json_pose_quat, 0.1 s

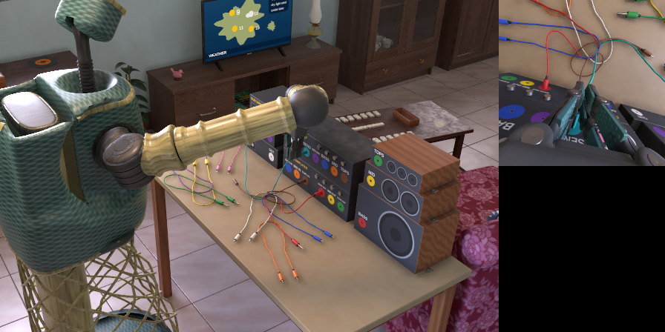R 760 -105 185, -1 0 -100, 2 100 0, 5. Base. Camera -527 -1670 1350, 49 70 -52, 82 -57 1
{"arm": {"position": [0.760, -0.105, 0.185], "rotation": [0.004, -0.010, -1.000, 0.000], "gripper": 0.005}, "base": [0.000, 0.000, 0.000]}

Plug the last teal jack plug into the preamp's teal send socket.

{"arm": {"position": [0.759, -0.105, 0.185], "rotation": [0.003, -0.010, -1.000, 0.001], "gripper": 0.028}, "base": [0.000, 0.000, -0.001]}
